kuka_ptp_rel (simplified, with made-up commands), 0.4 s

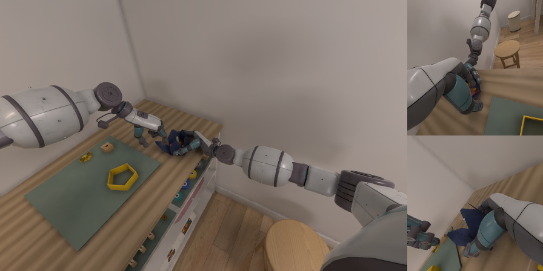R joints 45 48 -50 95 104 3 32, 755 -149 859, 31 93 -19, 94 -32 -6, 101, tips 21 -4 153, 30 122 155, 6 114 155. L joints 104 27 -96 82 118 -58 -62, 721 -44 940, 0 -1 -100, 25 97 -1, 32, tips 21 -22 153, 22 -94 155, 8 -54 93. Torso joints 494. Base. Head -24 44. Camera 182 -33 1464, 66 -29 -70, -41 -91 0

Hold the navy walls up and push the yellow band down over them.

R: PTP_REL {A1 -0.20, A2 -0.17, A3 0.28, A4 -0.14, A5 -0.23, A6 -0.21, A7 0.07}
R: GRIP(101.7)
R: SET_thumb({thumb_x 0.0, thumb_y -2.3, thumb_z -0.2})
R: SET_index({index_x 0.0, index_y 1.6, index_z -0.2})
L: PTP_REL {A1 -0.27, A2 11.79, A3 -0.90, A4 8.97, A5 -0.89, A6 1.17, A7 -0.41}
L: GRIP(56.3)
L: SET_thumb({thumb_x -0.1, thumb_y 13.3, thumb_z 0.1})
L: SET_index({index_x -0.4, index_y -13.9, index_z 0.1})
